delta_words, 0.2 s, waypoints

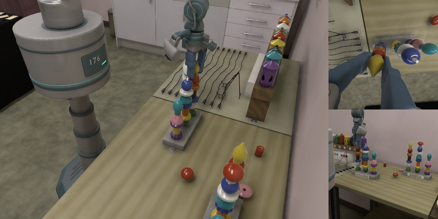R 107 494 839, 0 100 0, -75 0 -66, 30. Base. Camera 731, 0 62 78, 100 0 0

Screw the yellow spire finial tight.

R left 3 away 5 cw 29 close 29 B500500500
